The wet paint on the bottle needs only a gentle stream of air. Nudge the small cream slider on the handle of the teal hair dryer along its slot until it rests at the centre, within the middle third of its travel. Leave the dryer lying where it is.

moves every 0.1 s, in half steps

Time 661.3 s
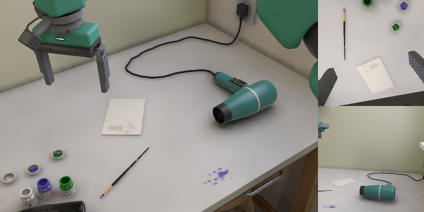C538 R457604405499600500403499526110e492509365

R500498500500500500460
R512500508504498502460
R530502518510492505460
R555506531515488505460
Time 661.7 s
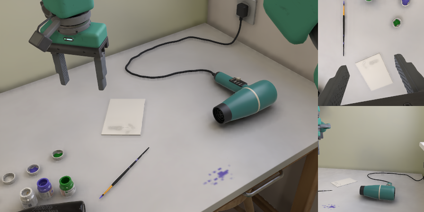C538 R461605408497600504403496522070e494508364

R575510543520484507460
R584512551521482508460
R585512552520480507460
R585514552520480504500
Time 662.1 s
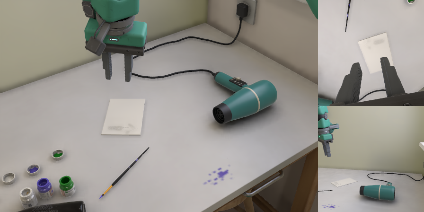C538 R478607419491598518401489508030e507505366

R585516552518482502500
R585516552517482501500
R585518552516482499500
R585520552513480499500
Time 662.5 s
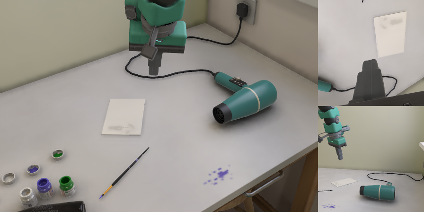C538 R496612430487595527401488494000e521506372

R582520555511480498500
R583522552510482496500
R583522552510482496500
R584524551510482496500
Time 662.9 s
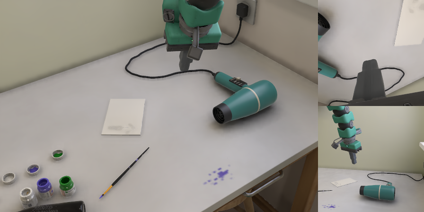C538 R514617441485593532403491479000e537510381

R584526551507482496500
R581528550506484495500
R581528553507484493500
R578530550507482493500
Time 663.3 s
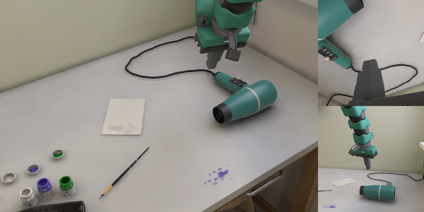C538 R532623452484593534406496466000e553517389

R579534547505482493500
R574536546505482493500
R569534546505484493500
R558532537503488494500
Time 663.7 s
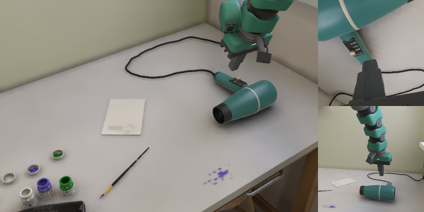C538 R547631462483592534411501455000e565528394

R541524527503492494500
R523512514502494496500
R508502506
hold
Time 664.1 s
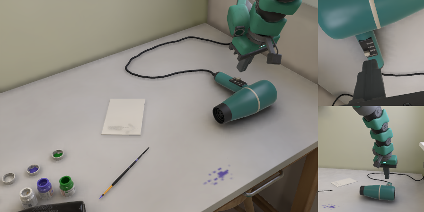C538 R552634464484593534413503452000e567533396

hold
hold
hold
hold
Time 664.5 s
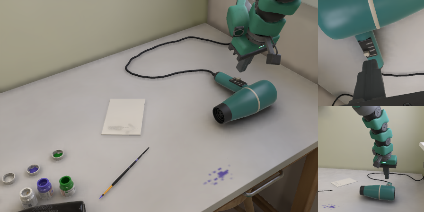C538 R552634464484593534412503452000e567533396

R499496499
hold
hold
R499498501
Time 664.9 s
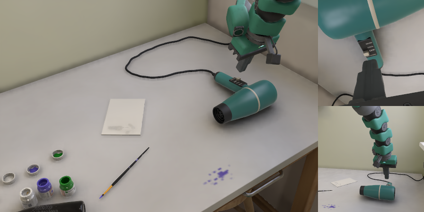C538 R552634464484593534412503452000e567533396

R493508520
R487522536
R487534539
R490532534
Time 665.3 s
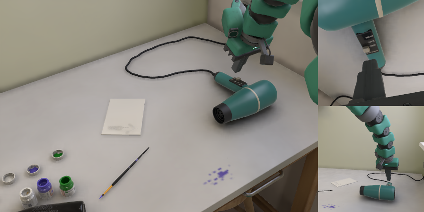C538 R550639471484593534412503452000e562539400

R495530518
R498520510
R501512499
R502506493
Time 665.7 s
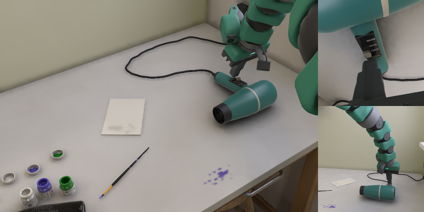C538 R549644473484593534412503452000e560545403

R503500492
R503498492
R503496494
R503494494
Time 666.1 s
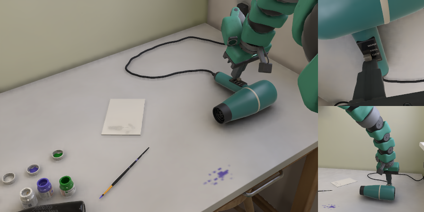C538 R550644471484593534412503452000e561545402

R503494494
R505496493
R503496494
R503496494
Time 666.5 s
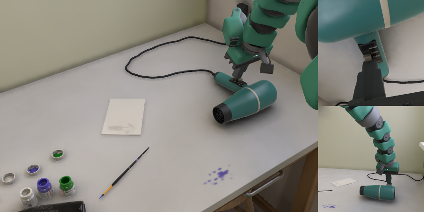C538 R551644470484593534412503452000e562544401

R503496494
R502494496
R500492500
R500486500
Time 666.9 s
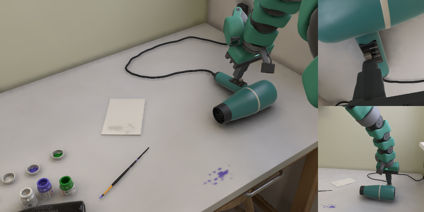C538 R551643470484593534412503452000e563543401

R502470496
R503452489500500500540
R506436483500500500540
R507428480500500500540
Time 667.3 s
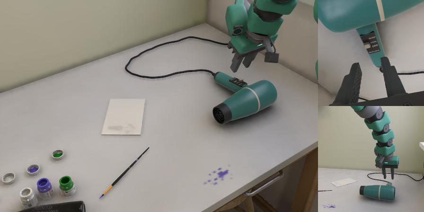C538 R552633468484592535412503452040e565536399

R508422482500500500540
R508428482499500501540
R506444486499500501540
R505460487
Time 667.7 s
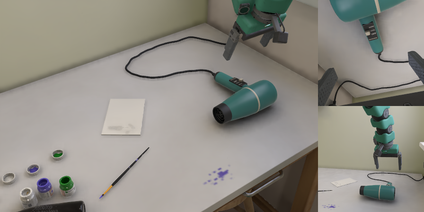C538 R553620465484592535412503452109e569524394

R502480493
hold
hold
hold
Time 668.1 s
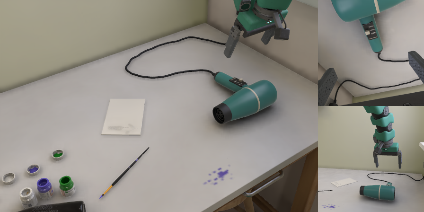C538 R554618464484592535412503452109e570522393

hold
hold
hold
hold
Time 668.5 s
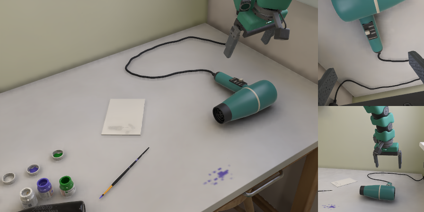C538 R554618464484592535412503452109e570522393

hold
hold
hold
hold
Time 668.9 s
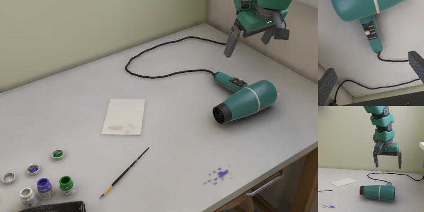C538 R554618464484592535412503452109e570522393

hold
hold
hold
hold
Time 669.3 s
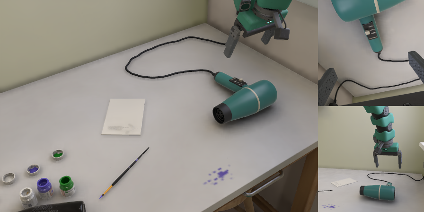C538 R554618464484592535412503452109e570522393

hold
hold
hold
hold
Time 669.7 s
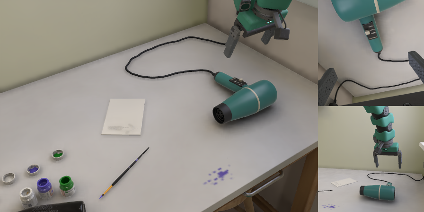C538 R554618464484592535412503452109e570522393

hold
hold
hold
hold
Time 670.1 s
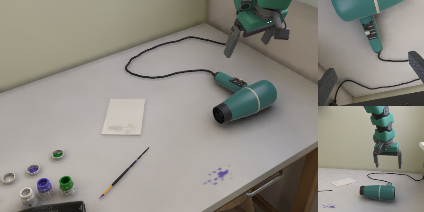C538 R554618464484592535412503452109e570522393

hold
hold
hold
hold
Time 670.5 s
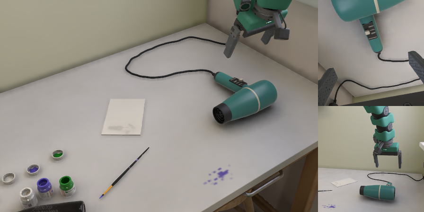C538 R554618464484592535412503452109e570522393

hold
hold
hold
hold
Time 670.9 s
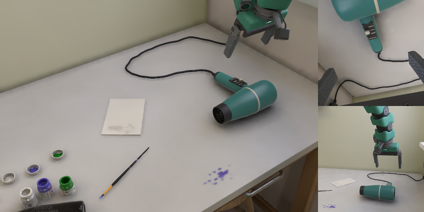C538 R554618464484592535412503452109e570522393

hold
hold
hold
hold
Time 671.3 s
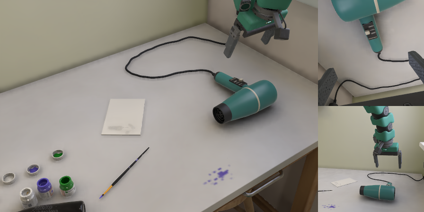C538 R554618464484592535412503452109e570522393

hold
hold
hold
hold
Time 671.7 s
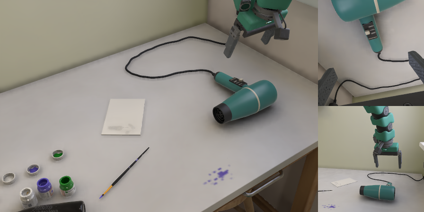C538 R554618464484592535412503452109e570522393

hold
hold
hold
hold
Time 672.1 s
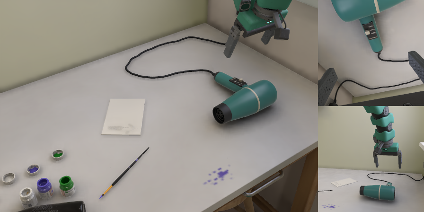C538 R554618464484592535412503452109e570522393

hold
hold
hold
hold
